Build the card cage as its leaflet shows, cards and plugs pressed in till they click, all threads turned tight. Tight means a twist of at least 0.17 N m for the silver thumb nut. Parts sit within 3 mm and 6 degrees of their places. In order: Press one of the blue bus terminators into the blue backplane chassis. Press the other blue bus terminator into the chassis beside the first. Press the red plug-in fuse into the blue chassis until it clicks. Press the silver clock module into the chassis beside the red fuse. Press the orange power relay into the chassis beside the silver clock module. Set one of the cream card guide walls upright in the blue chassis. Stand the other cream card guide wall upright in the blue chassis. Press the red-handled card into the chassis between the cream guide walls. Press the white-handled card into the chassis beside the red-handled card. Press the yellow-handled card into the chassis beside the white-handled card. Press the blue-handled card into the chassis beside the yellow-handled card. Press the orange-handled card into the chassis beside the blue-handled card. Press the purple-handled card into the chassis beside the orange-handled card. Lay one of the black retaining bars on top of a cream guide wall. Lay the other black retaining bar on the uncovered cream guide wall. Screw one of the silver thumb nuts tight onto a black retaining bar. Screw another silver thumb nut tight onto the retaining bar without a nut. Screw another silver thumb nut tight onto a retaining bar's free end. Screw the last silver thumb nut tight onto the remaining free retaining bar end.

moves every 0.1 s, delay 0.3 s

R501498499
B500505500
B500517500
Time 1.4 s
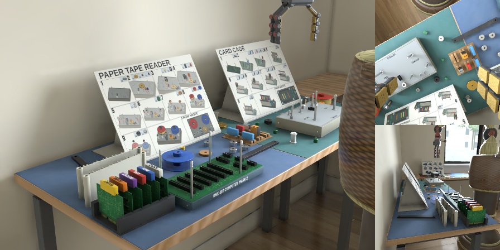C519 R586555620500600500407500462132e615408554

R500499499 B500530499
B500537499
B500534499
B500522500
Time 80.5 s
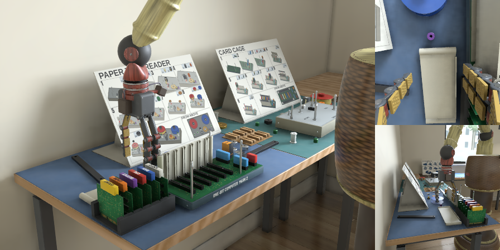C519 R467616529500600500570500428090e534465523

R502513500
R502518500
R500517500
R502518500
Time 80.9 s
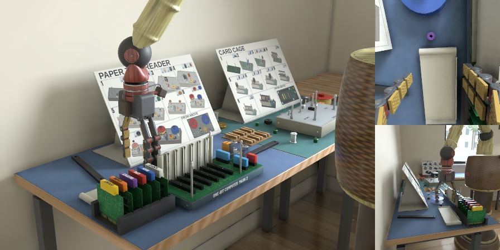C519 R467620529500600500570500428090e533467523

R501517500
R502516500
R502513500
R502507500
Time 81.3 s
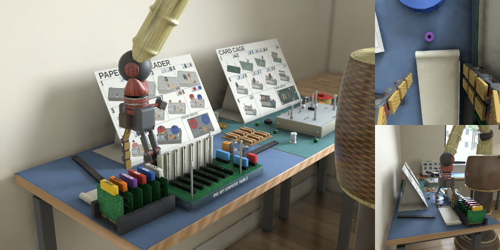C519 R467628529500600500570500428090e531474523

hold
hold
hold
R501498500
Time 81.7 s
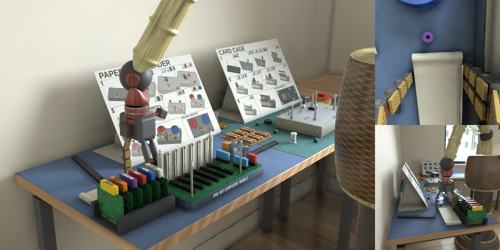C519 R467632529500600500570500428090e530477523

R501498500500500500486
hold
hold
hold
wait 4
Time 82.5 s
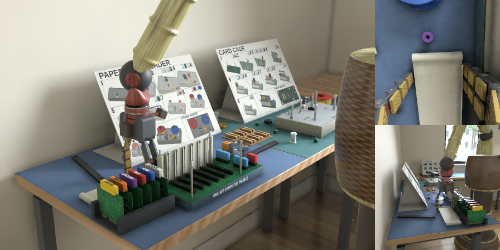C519 R467632529500600500570500428082e530477523

R501498500500500500492
hold
R501495500
R501490500
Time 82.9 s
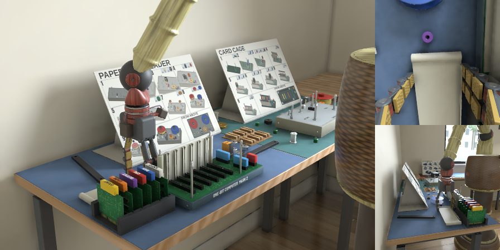C519 R467632529500600500570500428081e530477523

R501482500
R501475500
R501472500
R502475500
R501482501
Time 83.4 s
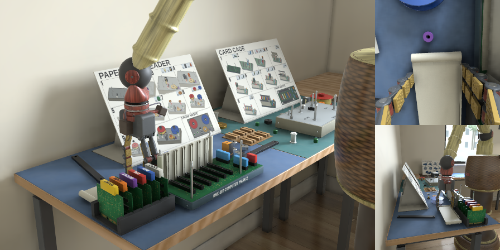C519 R467628528500600500570500428081e532472523

R501490501499500500504
hold
hold
Re495502499
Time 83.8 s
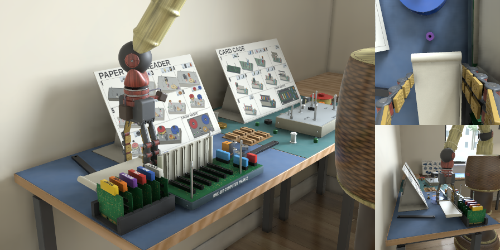C519 R467619529500600500570500428081e533467523

hold
hold
hold
hold
